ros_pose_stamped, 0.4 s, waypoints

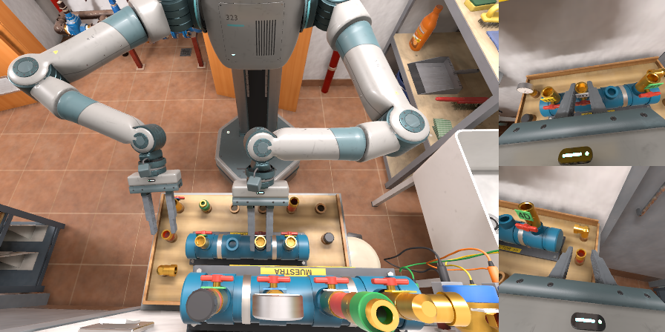R 704 -232 88, 76 8 -64, 10 -99 0, 46. L 743 44 139, 74 2 -67, 3 -100 0, 28. Base. Camera 835 49 796, -43 -6 -90, -5 100 -4
right_pose: {position: {x: 0.7041, y: -0.2321, z: 0.0877}, orientation: {x: -0.905, y: -0.047, z: -0.422, w: 0.023}}
right_gripper: {position: 0.0456}
left_pose: {position: {x: 0.7432, y: 0.0438, z: 0.1391}, orientation: {x: -0.913, y: -0.016, z: -0.408, w: 0.006}}
left_gripper: {position: 0.0276}
base: {forward: 0.0000, left: 0.0000, turn_left: 0.000}

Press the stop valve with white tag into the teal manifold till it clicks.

right_pose: {position: {x: 0.7207, y: -0.2285, z: 0.0583}, orientation: {x: -0.905, y: -0.047, z: -0.422, w: 0.023}}
left_pose: {position: {x: 0.7344, y: 0.0440, z: 0.1512}, orientation: {x: -0.913, y: -0.016, z: -0.407, w: 0.006}}
left_gripper: {position: 0.0456}
base: {forward: 0.0001, left: 0.0002, turn_left: 0.000}
